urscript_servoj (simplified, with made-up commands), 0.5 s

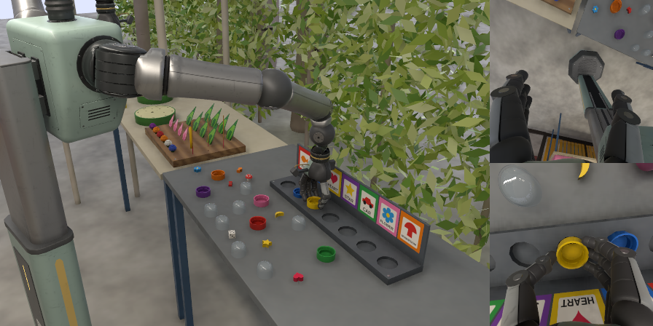R joints 79 35 -109 52 -63 10 39, 624 -360 44, 0 5 -100, 30 95 5, 46, tips 0 -31 145, 23 25 146, 0 33 147, -23 26 146. L joints 164 58 -119 144 -83 51 -101, 300 262 460, -1 -1 -100, 1 -100 1, 126, tips 0 76 145, 23 -74 147, 0 -74 147, -23 -74 147. Torso joints 847. Base. Camera -397 -1148 780, 61 67 -43, 73 -68 -2
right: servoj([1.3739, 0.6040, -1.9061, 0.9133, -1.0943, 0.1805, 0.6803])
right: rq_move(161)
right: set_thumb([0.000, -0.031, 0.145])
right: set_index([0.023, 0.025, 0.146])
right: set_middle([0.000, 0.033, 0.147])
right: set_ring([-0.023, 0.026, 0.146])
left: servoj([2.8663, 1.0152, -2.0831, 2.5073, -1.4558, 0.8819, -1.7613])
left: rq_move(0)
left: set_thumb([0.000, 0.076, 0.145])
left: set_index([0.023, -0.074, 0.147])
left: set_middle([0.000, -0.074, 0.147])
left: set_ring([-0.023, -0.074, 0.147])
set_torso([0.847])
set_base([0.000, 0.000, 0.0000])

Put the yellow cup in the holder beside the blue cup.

right: servoj([1.3607, 0.5938, -1.9068, 0.8962, -1.0825, 0.1817, 0.6774])
right: rq_move(151)
right: set_thumb([0.000, -0.035, 0.145])
right: set_index([0.023, 0.028, 0.146])
right: set_middle([0.000, 0.036, 0.147])
right: set_ring([-0.023, 0.029, 0.146])
